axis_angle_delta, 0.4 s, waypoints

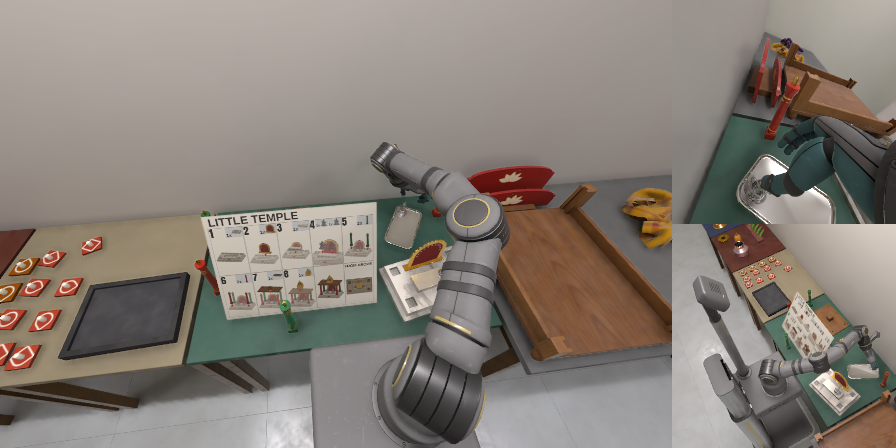R 595 -165 97, 34 -10 -93, -46 -89 -7, 40, tips 13 13 104, 18 66 106, 4 65 105. Base. Camera 16 149 712, 62 -7 -78, -12 -99 0

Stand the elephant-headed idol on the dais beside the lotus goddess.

position: 0.9 1.1 -1.2; rotation: -0.14 -0.29 -0.95 7.4; gripper: 4.0; thumb: 0.0 0.1 0.0; index: 0.0 0.0 0.0; middle: 0.0 0.0 0.0
base: 0.0 0.0 0.0
